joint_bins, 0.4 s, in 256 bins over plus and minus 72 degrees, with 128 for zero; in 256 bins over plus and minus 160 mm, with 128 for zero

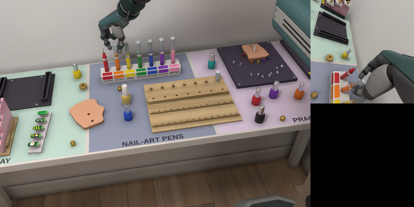R joints -49 70 79 -6 0, 482 507 117, 0 0 -100, 66 75 0, 11, tips 15 28 125, 15 65 126, 7 43 68. Torso joints 825. Base. Camera -391 500 674, 72 -9 -68, -17 -98 -5

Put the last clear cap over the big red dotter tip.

130 113 149 122 128 27 128 128 128 128 128 128 127 128 129 128 128 128 128
